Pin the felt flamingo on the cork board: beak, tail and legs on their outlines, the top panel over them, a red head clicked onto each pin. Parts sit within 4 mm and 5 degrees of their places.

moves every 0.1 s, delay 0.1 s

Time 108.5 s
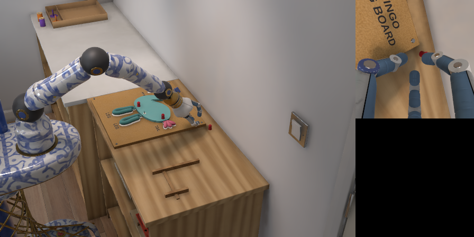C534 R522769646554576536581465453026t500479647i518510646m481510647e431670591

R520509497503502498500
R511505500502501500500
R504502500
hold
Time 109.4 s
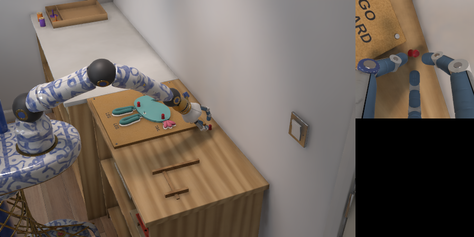C534 R529772645556574538580466450026t500479647i518510646m481510647e437679587

R509509504
R510511505
R508510505
R507509505
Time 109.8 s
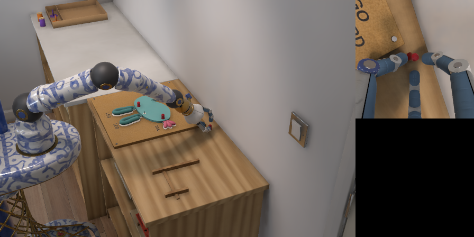C534 R532775646555574538580466450026t500479647i518510646m481510647e439684588

R505507504t500505500i496498500m504498500
R504505503
R502503502t500505500i496498500m505498500
Rt500505500i496497500m505497500
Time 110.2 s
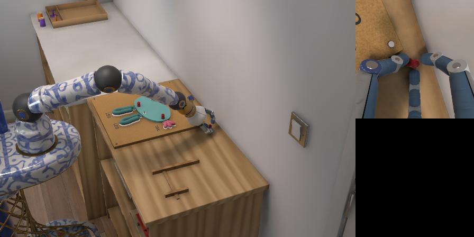C534 R535778648556574538580466450021t500482647i516509647m484509647e441688590

Rt500505500i496497500m505497500
Rt500505500i496497500m505497500
Rt500502498i497498498m503498498
Rt500505496i492496495m507495495
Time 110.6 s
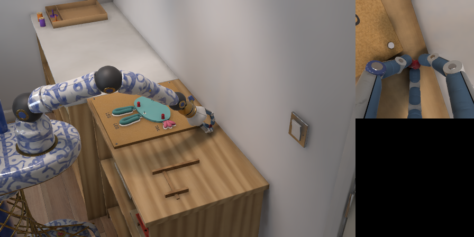C534 R535779649556574538580466450013t500486648i514507648m487508648e441688590

Rt500508495i488494493m511493493
Rt500509496
Ri490495495m511494494
hold
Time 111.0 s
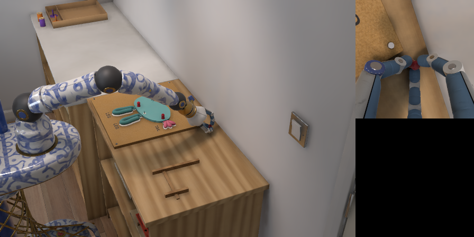C534 R535779649556574538580466450011t500487646i512506646m488507647e441688591

hold
R500496500
R500491501
R499483501
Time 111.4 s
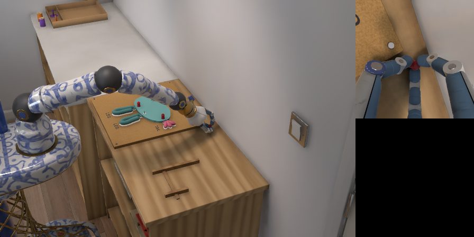C534 R535778649556574538580466450011t500487646i512506646m488507647e441688590

R495478502e493487495
R483475506499500501500
R470476511498499501500
R457480517
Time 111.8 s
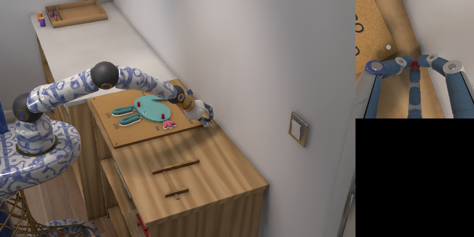C534 R532770650556574537580466450011t500487646i512506646m488507647e438681590

R449486519499499502500
R445490519498499502500i490496495m511492493
R444493520498499502500
R444496521499499502500
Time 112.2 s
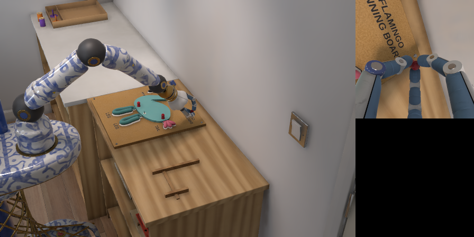C534 R512764657554576537581466452011t500487646i512507646m488507647e426664600

R444499520499499503500
R445501520499498503500
R445502520
R446505520500498502500
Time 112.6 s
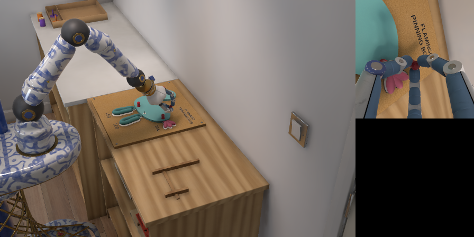C534 R489763664551578537583467454011t500487646i512507646m488507646e411653614

R449507519
R458509515499499502500
R467509512498499501500
R478509508
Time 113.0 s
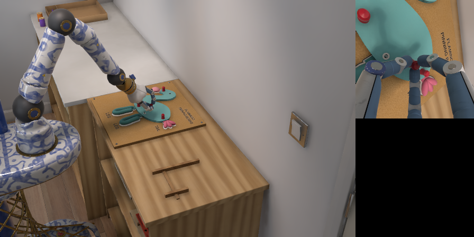C534 R468766672549579538584469456011t500487646i512507646m488507646e399649626

R487507505
R494504502
hold
hold
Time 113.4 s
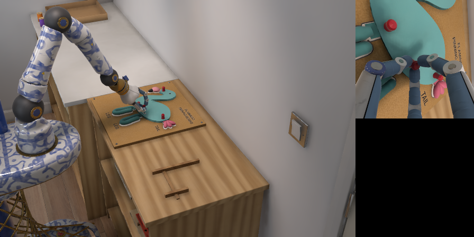C534 R461769674548579537585469457011t500487646i512507646m488507646e395649631

hold
R501501501499500501500t500510495i487494493m514491491
R501502501498500502500m515491491
R500505500498500502500t500511495
R500506499
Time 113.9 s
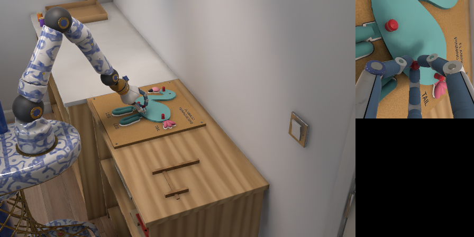C534 R461769674547580536585469457011t500487646i512507646m488507646e395649631

R500507500
R500507500
R500507500
R500508500
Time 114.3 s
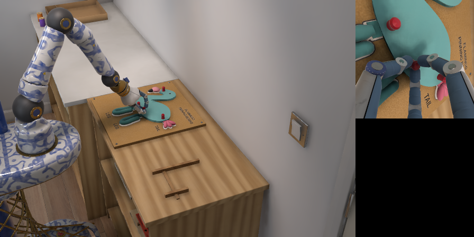C534 R461772674547581535585470457010t500488646i512507646m488508646e397650632

R501509500i485493492m514489491
R500510500
R501511500
R501511500i485492492m513490492
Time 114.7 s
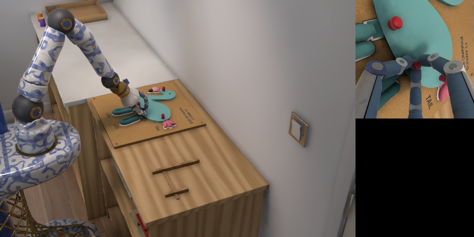C534 R461773674547581536585469457011t500489646i513507646m490509646e398651633

hold
R501506500
R501503500
R501500500
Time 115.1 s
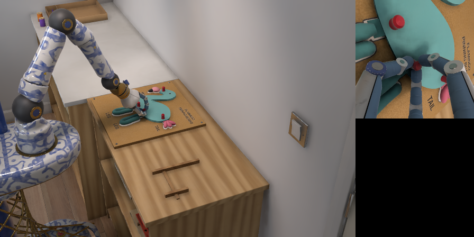C534 R461774674547581536585469457010t500489645i513507646m490509646e398652634

R501499500
R501498500
hold
hold
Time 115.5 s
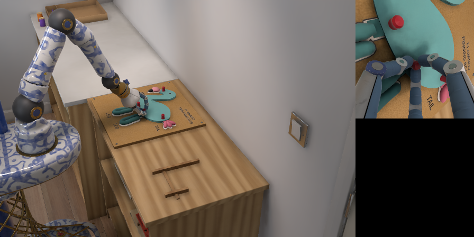C534 R461774674546581535585470457010t500488646i512507646m489508646e398652633

R500499500
hold
hold
Rt500505497i493496497m507496496
Rt500500499i499500500m501500500
Rt500499500i501500500m499500500
R500499500t500499500i501501500m499501500
Rt500498500i502501499m499501499
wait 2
R500500500i499500500
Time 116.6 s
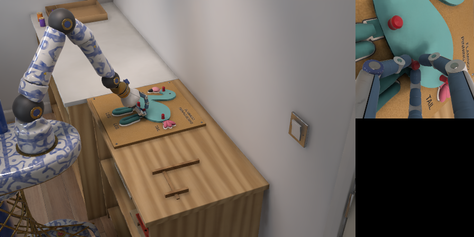C534 R461773674547581535585470457016t500485646i515508646m486510646e398651633

R499498500498500503500i499500500
R499495499495500507500t500499500m499500500
R498492498493500510500i500500501
R497492497492500511500i501501501m499499501
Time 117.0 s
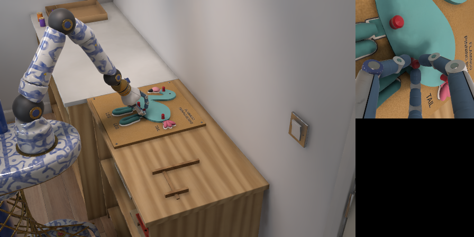C534 R461772674542585531587473459016t500484646i514508646m486510646e398651631

R496494496492500511500t500499501
R496495496492500511500e515501481
R497499497494500509500
R499505498
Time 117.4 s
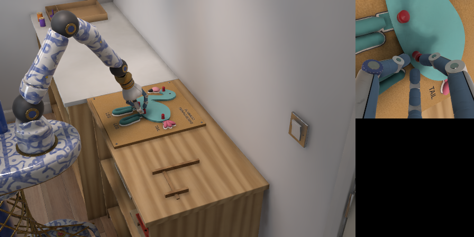C534 R459770672528594521590481461018t500483647i515508647m485509647e403649623

R499509500
R499511499
R499512499
hold
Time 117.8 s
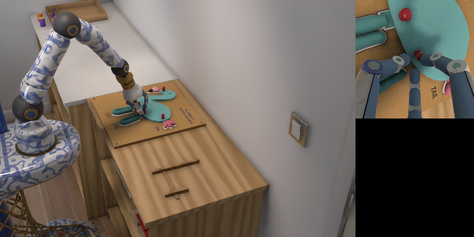C534 R459771671527594521590482461019t500483647i516509645m485509647e405650622

hold
R500510500i499499503
hold
R500506500
R500500499i500498504
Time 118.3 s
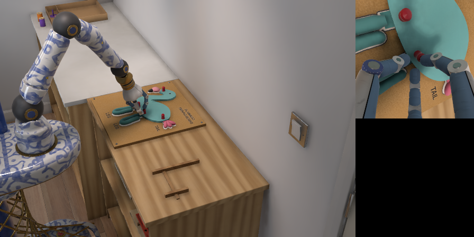C534 R459771671528594521590482461019t500483647i515509645m485509647e405650622

R500494500
R500489500
R498479499500500500500i499500500
R496467497502500497500i500501499
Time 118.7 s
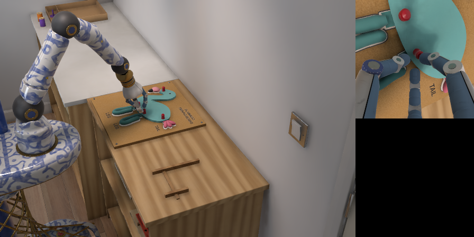C534 R459768671526594520591483461018t500483647i516508649m485509647e404649620

R494455495505500493500t500496500i503503498m497502500
R491447494508500489500t500491500i508505499m492504500
R490448493510500487500t500486500i512507499m487507500
R490455493511500486500t500488500i511507500
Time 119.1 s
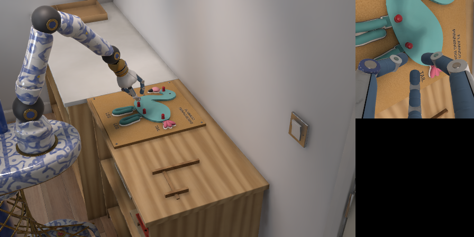C534 R456748669537589528588475460029t500477647i519511647m481511647e390641612

R493468494510500487500
R495480496507500491500i504502500
R498489498504500495500
hold
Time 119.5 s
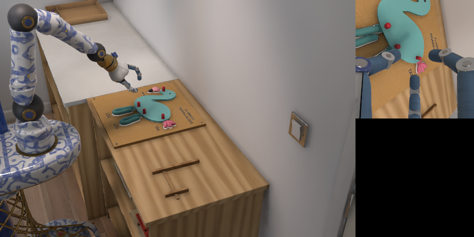C534 R454736667550578538584467456049t500467647i528516647m472516647e374636604

R500499500
hold
hold
hold
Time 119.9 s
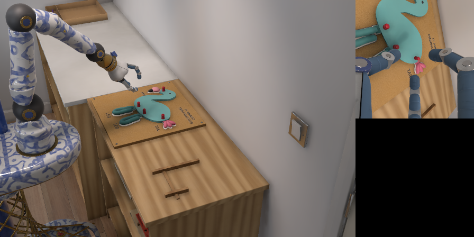C534 R454735667551577539583467456049t500467647i529516647m472516647e372636604

hold
hold
hold
hold
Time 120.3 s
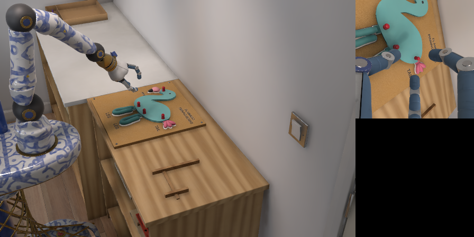C534 R454735667551577539583467456049t500467647i529516647m472516647e372636604

hold
